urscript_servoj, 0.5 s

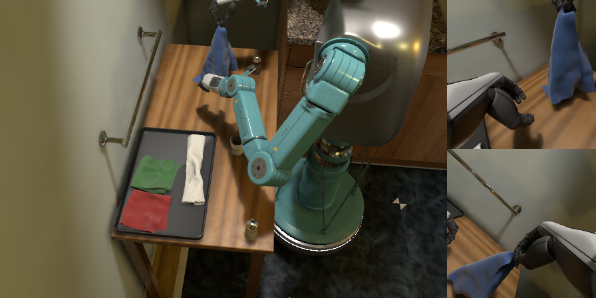R joints 102 44 -101 129 37 -70 84, 492 -102 272, 23 6 -97, 94 25 24, 0, tips 16 43 123, 21 56 125, 5 54 124. L joints 26 34 -49 121 11 -60 66, 450 64 112, 11 -43 -90, -99 5 -15, 36, tips 15 -22 124, 21 -72 125, 4 -72 126. Torso joints 304. Base. Camera 83 983 1107, 20 -56 -81, -94 -34 0
servoj([1.7802, 0.7604, -1.7578, 2.2556, 0.6434, -1.2166, 1.4620]) # right
rq_move(255) # right
set_thumb([0.016, 0.043, 0.123]) # right
set_index([0.021, 0.056, 0.125]) # right
set_middle([0.005, 0.054, 0.124]) # right
servoj([0.4526, 0.5958, -0.8559, 2.1144, 0.1912, -1.0393, 1.1550]) # left
rq_move(160) # left
set_thumb([0.015, -0.022, 0.124]) # left
set_index([0.021, -0.072, 0.125]) # left
set_middle([0.004, -0.072, 0.126]) # left
set_torso([0.304])
set_base([0.000, 0.000, 0.0000])

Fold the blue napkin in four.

servoj([1.7954, 0.7174, -1.7592, 2.2438, 0.6540, -1.2965, 1.5404]) # right
set_thumb([0.017, 0.057, 0.117]) # right
set_index([0.020, 0.044, 0.120]) # right
set_middle([0.005, 0.051, 0.123]) # right
servoj([0.4220, 0.5878, -0.8312, 2.1199, 0.1707, -1.0272, 1.1974]) # left
set_middle([0.004, -0.073, 0.126]) # left
set_torso([0.305])
set_base([0.000, 0.000, 0.0002])
